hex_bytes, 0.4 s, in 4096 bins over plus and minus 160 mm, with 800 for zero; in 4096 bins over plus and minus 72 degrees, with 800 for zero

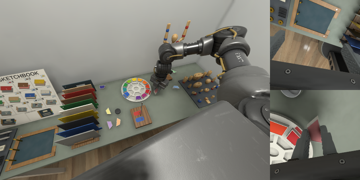R 156 573 431, 0 100 0, 73 0 -68, 22. L -570 330 109, 0 100 0, 91 0 42, 110. Base. Head -25 53. Camera 640, 0 80 60, 100 0 0

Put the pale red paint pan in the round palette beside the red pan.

69443889A80580261DD7D800800800800800800000800800800800800
